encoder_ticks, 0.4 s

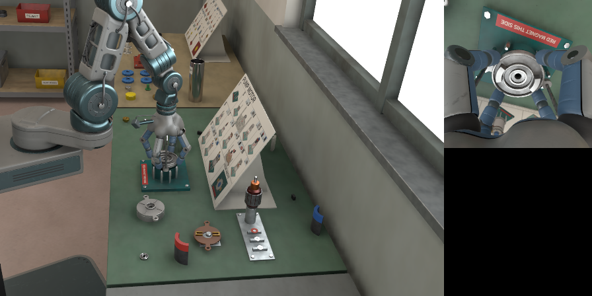R joints 46 -50 11 145 0 24 -36, 411 -106 75, 0 -1 -100, 76 64 0, 76, tips 0 -48 157, 48 0 157, 0 47 157, -47 0 157. Torso joints 581. Base. Camera -249 -1313 919, 51 70 -50, 83 -55 8
2574,1478,2175,3694,2052,2324,1633,76,0,-48,157,48,0,157,0,47,157,-47,0,157,581,0,0,2048

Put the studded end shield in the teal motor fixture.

2600,1442,2205,3679,2052,2306,1644,61,0,-27,152,13,4,145,0,11,144,-12,4,145,581,0,0,2048
